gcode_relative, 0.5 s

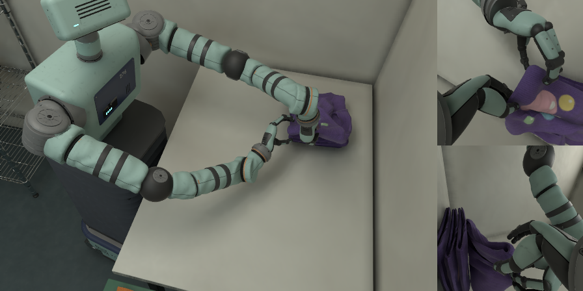R 595 207 117, 62 74 -27, -32 55 78, 52, tips 13 8 105, 18 72 105, 3 72 105. L 669 213 146, 23 78 -58, -16 62 77, 1, tips 14 -35 103, 19 -48 105, 3 -48 103. Base. Camera 732 -584 1018, -27 55 -79, 90 44 0

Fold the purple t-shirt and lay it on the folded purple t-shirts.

T1 G91 G1 X13.1 Y13.7 Z-5.5 A0.0 B0.0 C0.0 S49.8
T1 M100 (thumb) 0.1 0.0 0.0
T1 M100 (index) 0.0 -0.4 0.0
T1 M100 (middle) 0.0 -0.9 0.0
T2 G91 G1 X0.0 Y0.3 Z-0.1 A0.0 B0.0 C0.0 S0.0
